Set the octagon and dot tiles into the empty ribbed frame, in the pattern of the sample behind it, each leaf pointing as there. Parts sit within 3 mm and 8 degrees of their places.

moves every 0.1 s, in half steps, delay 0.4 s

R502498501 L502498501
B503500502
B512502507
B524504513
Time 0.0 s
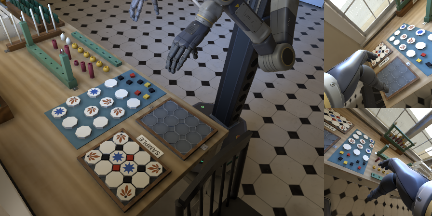C544 R490620523500600500419500442096t515488623i521606624m504606625r487607622l472604602e506610605 L523617429500600500581500558096t515512623i521394624m504394625r487393622l472396602e605615435

B535505518
B543506523
B548507526
B549507526
R506498502 L506498502 B546507524
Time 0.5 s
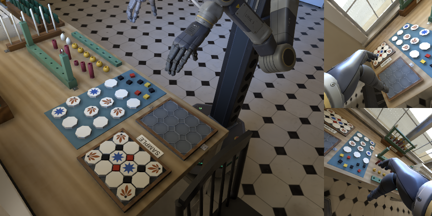C544 R486620516500600500420500440096t515488623i521606624m504606625r487607622l472604602e501610599 L522617423500600500580500561096t515512623i521394624m504394625r487393622l472396602e603615431

B540506522
B532505518
B522503513
B511501506
hold
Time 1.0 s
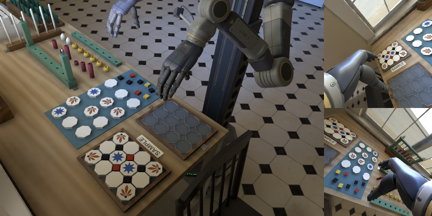C544 R470620484500600501426501432096t515488623i521606624m504606625r487607622l472604602e478610571 L514618396500600500573500568096t515512623i521394624m504394625r487393622l472396602e596615413

hold
hold
hold
hold
hold
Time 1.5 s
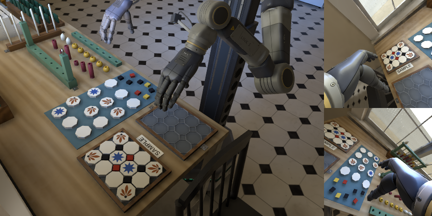C544 R466620475500600500429500430096t515488623i521606624m504606625r487607622l472604602e470610558 L514617388500600500571500570096t515512623i521394624m504394625r487393622l472396602e594615406

hold
hold
hold
hold
R500506500e499506499 L500506500e499506499
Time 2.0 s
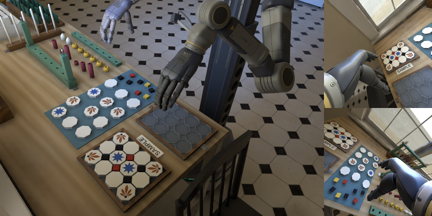C544 R466620475500600500429500430096t515488623i521606624m504606625r487607622l472604602e470610558 L513618387500600500571500570096t515512623i521394624m504394625r487393622l472396602e594615406

R500520500e499520499 L500520500e499520499
R501536501e500536500 L501536501e500536500
R501546501e504546501 L503546503e502546504
R504550501e506548503 L501550501e503548506
R504546501e504544501 L501546501e503544503
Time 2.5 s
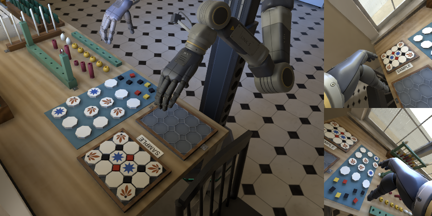C544 R466621475500600500429500430096t515488623i521606624m504606625r487607622l472604602e470611559 L514619388500600500571500570096t515512623i521394624m504394625r487393622l472396602e594615406

R501538501e499540499 L503538500e499538499
R501524501e489532492 L503524500e494532492
R501508501
hold
hold
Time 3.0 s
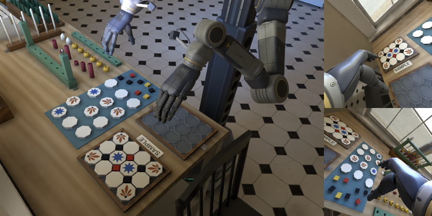C544 R466634475500600500429500430096t515488623i521606624m504606625r487607622l472604602e471623559 L514632388500600500571500570096t515512623i521394624m504394625r487393622l472396602e594627407

hold
hold
hold
Ri499500500m500490500r500497501
Ri497500500m500466493r500476499l501488505
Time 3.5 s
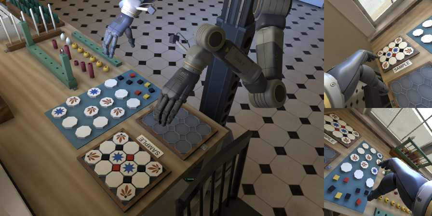C544 R466636475500600500429500430096t515488623i521606624m504606625r487607622l472604602e469627558 L514633388500600500571500570096t515512623i521394624m504394625r487393622l472396602e594631406

Ri495500500m501445471r501442481l505457504
Ri495500500m502451457r502440455l507438480
Rm501474462r503463450l505451456
Rl503479458
Rm501498493
Rm501500495l500501492
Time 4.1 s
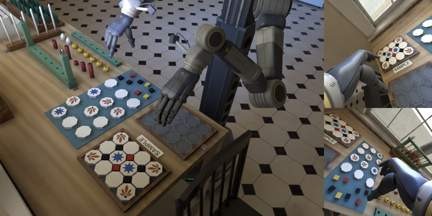C544 R466636475500600500429500430079t515488623i517605624m505559608r488562613l475574609e470627558 L514634388500600500571500570096t515512623i521394624m504394625r487393622l472396602e594631406

R499502499t500504501i500490501r500500496l500500496 L504498501
R484506493t500512502i500483502m500500497l500500497 L517498497
R467514485t500512501i500485501 L534496488500498500500
R447528474499498501500t500512500i500494500 L553494479500496500500
R431542467t500503500i500496500 L572492472500494500500
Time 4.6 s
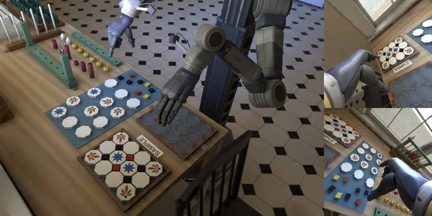C544 R466636475500600500429500430071t515488623i515605624m506544576r490540570l479539561e470627558 L514634388500600500571500570096t515512623i521394624m504394625r487393622l472396602e594631406

R427554466t500517500i501481499m500500498r500501498l500501498e503504497 L583490469500492500500
R431566467500498500500t500504500i500496500m500500499r500501500l501500500e503506494 L587490467500492500500
R439578472t501517499i501489499m500500498r500501498l501500499e510514493 L590490467500490500500
R446584476499498501500t500495499i500511500m500500501r500500501l500500501e514518491 L590490467500490500500
R459580482l500500501e515520493 L588490466500490500500
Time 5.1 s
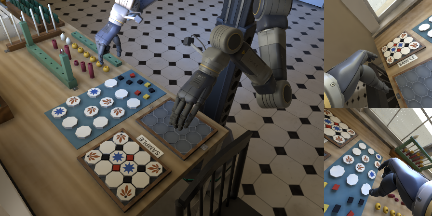C544 R452644469500600500429500429048t515503625i515587625m506543574r490540566l479539559e470628558 L527632382500600500569500573096t515512623i521394624m504394625r487393622l472396602e601633408

R473572488499498501500t499491500i499510500e514518494 L587490467500490500500
R483554492 L587490467500492500500
R491534497 L586490466499492499500
R499514499 L576492470500492497500e534494508
L562492479
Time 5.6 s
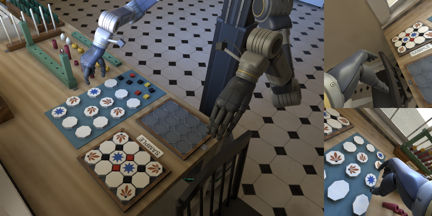C544 R438666462500600501431501428042t515508624i516586625m506543574r490540566l479539559e473631556 L551630373499600500562500579096t515512623i521394624m504394625r487393622l472396602e614636414

R501498501 L545494485500498500500
L528496491500498500500
L511498497
hold
hold
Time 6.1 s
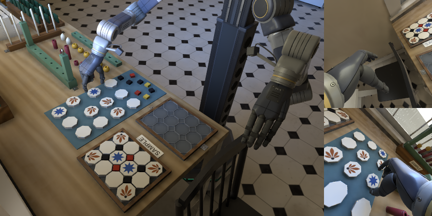C544 R436672461500600500431500428045t515506624i515588625m506543574r490540566l479539560e474633555 L571628365500600500557500582096t515512623i521394624m504394625r487393622l472396602e623636417

hold
hold
L502498504
R500498503
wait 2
R500500503 L501498501
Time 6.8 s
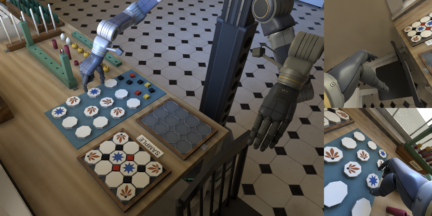C544 R436672461500600500431500428045t515506624i515588625m506543574r490540566l479539560e474633555 L574627364500600500556500583096t515512623i521394624m504394625r487393622l472396602e624636418

R497512506500502500500
R492526509
R493530507499502499500
R497528506
R500524503
R501520501
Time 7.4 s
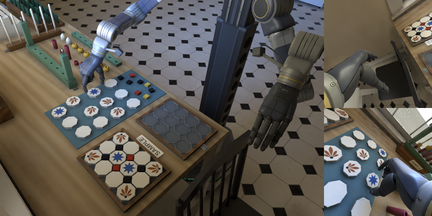C544 R435674462500600500430500428045t515506624i515588625m506543574r490540566l479539560e475634555 L574627364500600500556500583096t515512623i521394624m504394625r487393622l472396602e624636418

R501516501
R501514501
hold
R500506503
hold
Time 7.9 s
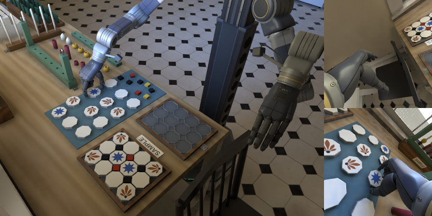C544 R434680462501600500430500429045t515506624i515588625m506543574r490540566l479539560e478636556 L574627364500600500556500583096t515512623i521394624m504394625r487393622l472396602e624636418

hold
R500500503e496496502
R500496503t500505500i500495500e493494502
Rt500512500i500489500 L500498503
R501496501t500504500i500495500r500500499
Rt501508500i501491500m500500497r500500497l500500498
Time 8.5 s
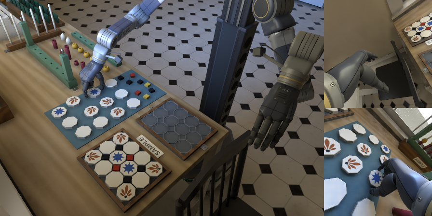C544 R434682462500600500430500429045t515506624i515587625m506543574r490540566l479539560e478637555 L574627364500600500556500583096t515512623i521394624m504394625r487393622l472396602e624636418

R501494501t501510499i501489499
R501480501m500500497r500500497l501500497
R507462498499498501500t500512499i501489499m500500497r500500497
R535454484499492501500t500512499i501488499m500500497r500500497l501501497
R564454468500486500500m500500497r500500497e484492485
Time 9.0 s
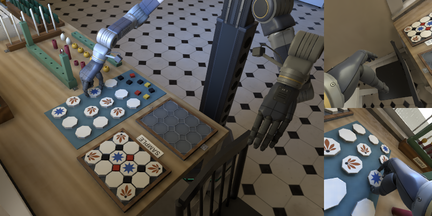C544 R434681462501600500430500429035t515512625i515581625m506544573r490540565l479539559e478636556 L574627364500600500556500583096t515512623i521394624m504394625r487393622l472396602e624636418

R587468456500482500500m500500497r500500497l500500498e485496475
R595486450500480500500m500500497l500500498e492502468
R598496450500480500500m500500497r500501497l500500498e498506462
R598500450501478499500e496506458
R598500450500474500500m500501498l500501498e495504453
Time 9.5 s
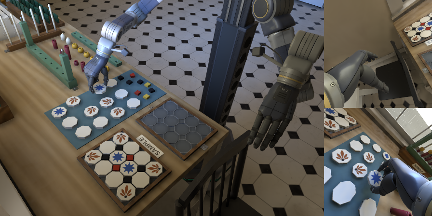C544 R443671457500600499435499424033t515513625i515579625m506544568r490540560l479540555e475635555 L574627364500600500556500583096t515512623i521394624m504394625r487393622l472396602e624636418

R598500450500474500500e495502451
R598498450499474499500r499501499e496500446
R598498450499474499500e495498442
R597498451500474500500e497496436
R597498451500474500500e501494432
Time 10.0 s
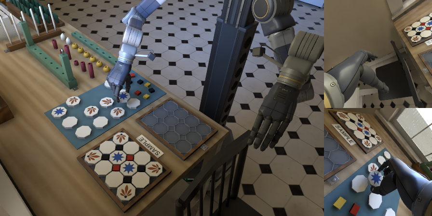C544 R470671443500600500453500411034t515513625i515579625m506544564r491541557l479540552e474636544 L574627364500600500556500583096t515512623i521394624m504394625r487393622l472396602e624636418

R597498451499476499500e504492429
R597500451499476499500e507490426
R597498451497478500500e514488422
R597500451499480499500e521486423
R587506456500482500500e525488430
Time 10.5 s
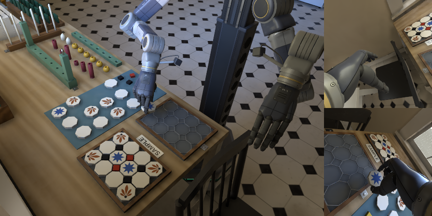C544 R498671428500600500477500403034t515513625i515579625m506545563r490542556l478541551e473635527 L574627364500600500556500583096t515512623i521394624m504394625r487393622l472396602e624636418

R574514463500486500500e527492443
R550516476497492500500e522496463
R529512487497496500500
R514506497499498499500
hold
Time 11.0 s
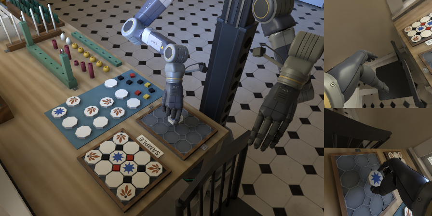C544 R523672415500600501496501400034t515513625i515579625m506545563r490542556l478541551e478632506 L574627364500600500556500583096t515512623i521394624m504394625r487393622l472396602e624636418

R500500503
hold
hold
hold
hold
Rt502513499m500500499r500501499l500501500
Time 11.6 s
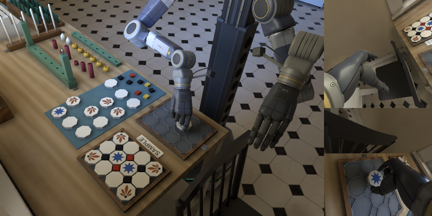C544 R529675411500600500499500400034t515513625i515579625m506545563r490542556l478541551e481631501 L574627364500600500556500583096t515512623i521394624m504394625r487393622l472396602e624636418

hold
R499498504
hold
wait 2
R493506502
R489512500
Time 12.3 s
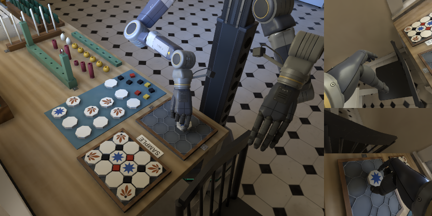C544 R529675411500600500499500400034t516513625i515579625m506545563r490543556l478542551e481631501 L574627364500600500556500583096t515512623i521394624m504394625r487393622l472396602e624636418

R493518502
R497518503t500512498
R500514503499500501500
R500510503t500509499i501491499
Rt500503500i500497500
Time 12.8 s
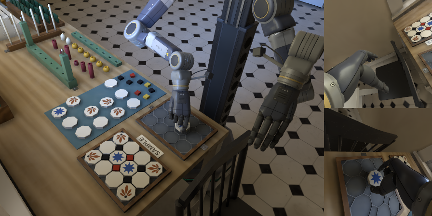C544 R528676411500600500499500400034t516513625i515579625m506545562r490543556l478542551e481632502 L574627364500600500556500583096t515512623i521394624m504394625r487393622l472396602e624636418

Rt500499500i500501500
Rt500498500i500502500
Rt500497500i500503500
Rt500496500i500504500
Rt500495500i500506500m500499505r500500503l501498502
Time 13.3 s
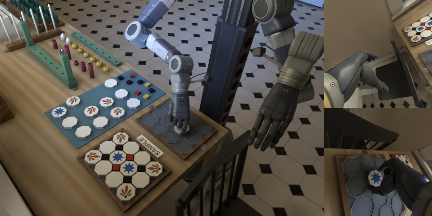C544 R527680411500600500499500400035t515513624i515580626m506545562r490543556l478542551e482633503 L574627364500600500556500583096t515512623i521394624m504394625r487393622l472396602e624636418

Rm500499506r500499503l501497503
Rm500501507r500498507l501498506
Rm500500506r500499503l500499505
R500496503m500500505r500500502
R499482501m500499504r500500502l500500502
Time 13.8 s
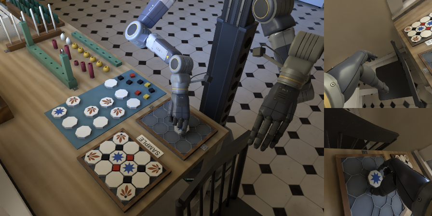C544 R527680411500600500499500400041t515508624i515585626m506544563r490542556l478541551e482633503 L574627364500600500556500583096t515512623i521394624m504394625r487393622l472396602e624636418

R492466503500502500500
R463460509500512500500r500500502l501500502
R432462513500520500500r500500502e475490520
R413474516500526500500r500500502e474494530
R401488519500530500500e480500536
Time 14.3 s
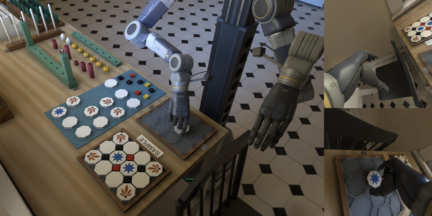C544 R527677411500600500499500400045t515506624i515588626m506543574r490541563l478539558e482633502 L574627364500600500556500583096t515512623i521394624m504394625r487393622l472396602e624636418

R399498519500534500500r500499501e485504536
R400498518500536500500
R404498516501536501500
R408500517501534501500
R410500516500534500500
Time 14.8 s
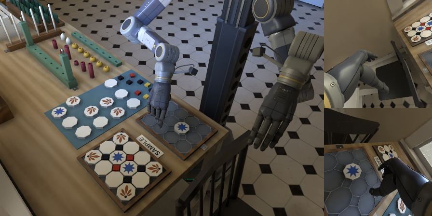C544 R506671415500600500476500403045t515506624i515588626m506543574r490541565l479539560e476631509 L574627364500600500556500583096t515512623i521394624m504394625r487393622l472396602e624636418

R413500516500536500500e490496510
R413498516500536500500e489492506
R417498514499536501500e492492503
R415498516499536501500
R415498516501534501500
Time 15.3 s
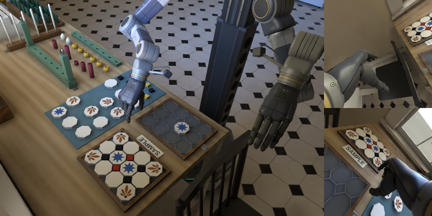C544 R480671419500600500445500416045t515506624i515588626m506543574r490540566l479539560e474633516 L574627364500600500556500583096t515512623i521394624m504394625r487393622l472396602e624636418

R415498516500534500500
R414500515500536500500
R411500515500536500500
R410498516499536501500e486476483
R406498518500536503500
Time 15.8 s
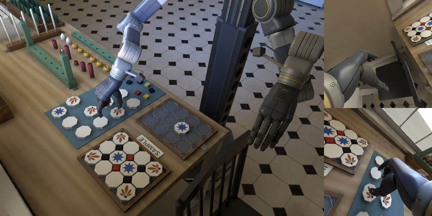C544 R456671423500600500420500440045t515506624i515588626m506543574r490540566l479539560e472631517 L574627364500600500556500583096t515512623i521394624m504394625r487393622l472396602e624636418

R403498518501534501500
R400498518500532500500
R400500518499532501500
R413504516499526501500
R425508514499520501500
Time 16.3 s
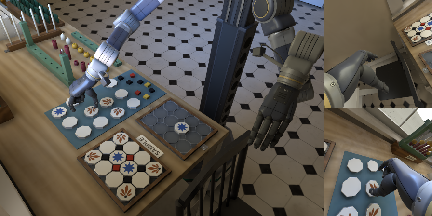C544 R430671426500600500404500470045t515506624i515588626m506543574r490540566l479539560e469626513 L574627364500600500556500583096t515512623i521394624m504394625r487393622l472396602e624636418

R446508510499514501500
R469508506500508500500
R487504505
R497500503500500503500
R500498503
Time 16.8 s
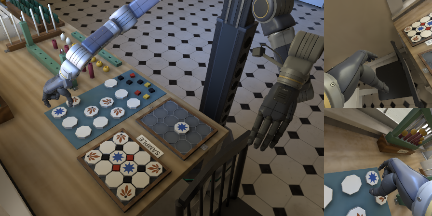C544 R406672430500600500400500495045t515506624i515588626m506543574r490540566l479539560e467617505 L574627364500600500556500583096t515512623i521394624m504394625r487393622l472396602e624636418

hold
hold
hold
R507512501
R510526501499502499500
R509530503
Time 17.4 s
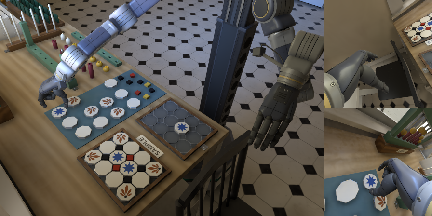C544 R403673431500600500400500497045t515506624i515588626m506543574r490540566l479539560e467615502 L574627364500600500556500583096t515512623i521394624m504394625r487393622l472396602e624636418

R504526501500500500500
R503520503
R502512504
R500506503
hold
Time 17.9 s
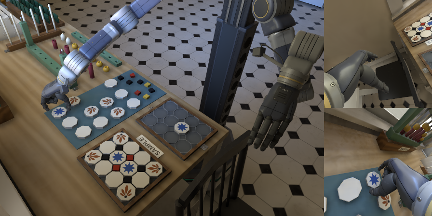C544 R404678430500600500400500498045t515506624i515588626m506543574r490540566l479539560e468616501 L574627364500600500556500583096t515512623i521394624m504394625r487393622l472396602e624636418

R503498503
Rt500504500i500497500
Rt500512500i500489500
Rt500506500i500493500
Rt500504500m500500499l500500499
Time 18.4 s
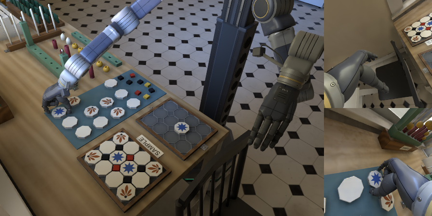C544 R404681430500600500400500498045t515506624i515588626m506543574r490540566l479539560e469617500 L574627364500600500556500583096t515512623i521394624m504394625r487393622l472396602e624636418

Rt500506499i501494499m500500497r500500497l500500498
Rt500509499i501491499l501500497
R500496503m500500497r500500497
R501480501t501512499i501488499m500500497r500500497l501501497
R507464501500498500500m500500497r500500497
R535454501500494500500m500500497r500500497l500500498e485506530
R564454500500488500500t501513499m500500497r500500497l500500498
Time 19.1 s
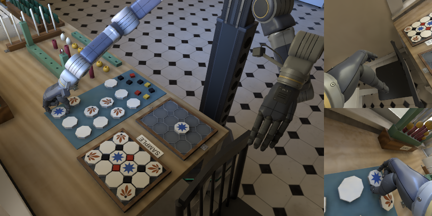C544 R405681430500600500400500498033t515513624i515580625m506543572r490540564l479539558e469617500 L574627364500600500556500583096t515512623i521394624m504394625r487393622l472396602e624636418

R588468498500484500500
R602484495500484500500m500500497r500501498l500501498
R606496494500482500500
R606498494500480497500e515528520
R606500494500478497500t501512499m500501498r499501499l500501499e513524515
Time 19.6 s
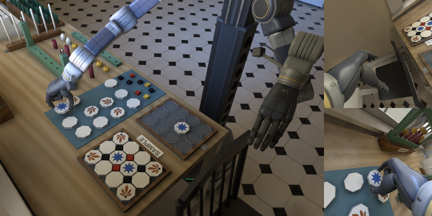C544 R412672430500600500400500493033t515514624i515580625m506543567r490540559l479539554e467619506 L574627364500600500556500583096t515512623i521394624m504394625r487393622l472396602e624636418

R606500494501478499500e516522510
R605500495500478500500e517520505
R605498495500476500500r500501499l500501499
R605498495501476499500
R606500494501476499500
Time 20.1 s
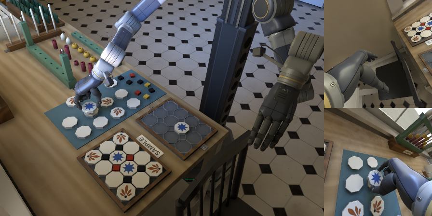C544 R440671428500600500403500475033t516514625i515580625m506544564r490541557l479541552e471628514 L574627364500600500556500583096t515512623i521394624m504394625r487393622l472396602e624636418

R606500494499478499500
R605498495499478499500e517508486
R605498495500478500500e514502480
R603500494500480500500e518502473
R602500495501480499500
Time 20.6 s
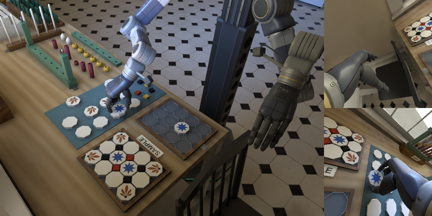C544 R466671426500600500410500456033t516514625i515580625m506544563r490542556l478542551e476634514 L574627364500600500556500583096t515512623i521394624m504394625r487393622l472396602e624636418

R602500495501482499500
R592508497500486500500
R578514497499488499500
R554516499499492499500
R530514501500496500500
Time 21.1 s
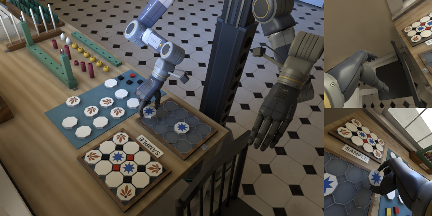C544 R498671423500600500422500437033t516514625i515580625m506544563r490542556l478542551e481635508 L574627364500600500556500583096t515512623i521394624m504394625r487393622l472396602e624636418

R513506501
hold
hold
hold
hold
